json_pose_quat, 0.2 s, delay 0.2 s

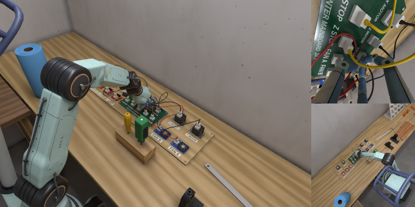R 565 105 912, 52 -4 -85, 85 4 52, 5, tips 0 -1 143, 14 5 145, -14 5 144. Base. Camera -23 -457 1679, 55 48 -69, 69 -72 4
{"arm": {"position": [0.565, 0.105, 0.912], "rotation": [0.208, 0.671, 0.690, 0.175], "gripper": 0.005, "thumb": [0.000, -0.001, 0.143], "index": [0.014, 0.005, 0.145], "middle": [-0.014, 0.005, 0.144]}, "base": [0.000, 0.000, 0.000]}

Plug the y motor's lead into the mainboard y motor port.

{"arm": {"position": [0.567, 0.104, 0.909], "rotation": [0.201, 0.672, 0.693, 0.166], "gripper": 0.000, "thumb": [0.000, 0.009, 0.137], "index": [-0.006, -0.003, 0.134], "middle": [0.005, -0.003, 0.133]}}
